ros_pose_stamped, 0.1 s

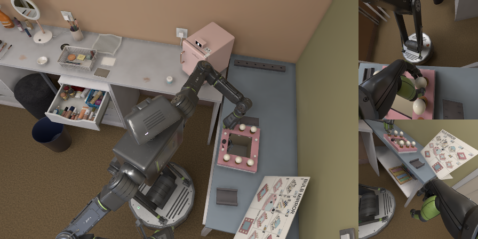R 236 -243 120, -18 20 -96, 65 76 3, 26, tips 15 18 124, 15 75 126, 6 43 74, -10 40 66, -21 39 59. L 238 468 88, 19 31 -93, 51 78 37, 28, tips 15 -24 124, 24 -67 125, 7 -67 125, -10 -40 59, -21 -39 54. Base. Camera 367 -319 1441, -27 41 -87, 84 54 0
right_pose: {position: {x: 0.2363, y: -0.2428, z: 0.1198}, orientation: {x: -0.343, y: -0.929, z: -0.063, w: 0.121}}
right_gripper: {position: 0.0264}
right_thumb: {thumb_x: 0.0148, thumb_y: 0.0180, thumb_z: 0.1243}
right_index: {index_x: 0.0150, index_y: 0.0754, index_z: 0.1257}
right_middle: {middle_x: 0.0064, middle_y: 0.0434, middle_z: 0.0740}
right_ring: {ring_x: -0.0099, ring_y: 0.0397, ring_z: 0.0657}
right_little: {little_x: -0.0210, little_y: 0.0392, little_z: 0.0594}
left_pose: {position: {x: 0.2382, y: 0.4677, z: 0.0881}, orientation: {x: 0.278, y: 0.942, z: 0.180, w: 0.048}}
left_gripper: {position: 0.0284}
left_thumb: {thumb_x: 0.0149, thumb_y: -0.0236, thumb_z: 0.1241}
left_index: {index_x: 0.0237, index_y: -0.0667, index_z: 0.1252}
left_middle: {middle_x: 0.0066, middle_y: -0.0673, middle_z: 0.1247}
left_ring: {ring_x: -0.0097, ring_y: -0.0399, ring_z: 0.0595}
left_little: {little_x: -0.0210, little_y: -0.0391, little_z: 0.0540}
base: {forward: 0.0000, left: 0.0000, turn_left: 0.000}

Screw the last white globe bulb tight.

right_gripper: {position: 0.0262}
right_thumb: {thumb_x: 0.0148, thumb_y: 0.0175, thumb_z: 0.1243}
right_index: {index_x: 0.0150, index_y: 0.0751, index_z: 0.1257}
right_middle: {middle_x: 0.0064, middle_y: 0.0434, middle_z: 0.0742}
right_ring: {ring_x: -0.0099, ring_y: 0.0398, ring_z: 0.0658}
right_little: {little_x: -0.0216, little_y: 0.0392, little_z: 0.0590}
left_pose: {position: {x: 0.2365, y: 0.4696, z: 0.0883}, orientation: {x: 0.495, y: 0.850, z: 0.160, w: 0.087}}
left_gripper: {position: 0.0134}
left_thumb: {thumb_x: 0.0163, thumb_y: -0.0423, thumb_z: 0.1193}
left_index: {index_x: 0.0225, index_y: -0.0583, index_z: 0.1223}
left_middle: {middle_x: 0.0063, middle_y: -0.0586, middle_z: 0.1217}
left_ring: {ring_x: -0.0097, ring_y: -0.0410, ring_z: 0.0573}
left_little: {little_x: -0.0206, little_y: -0.0390, little_z: 0.0526}
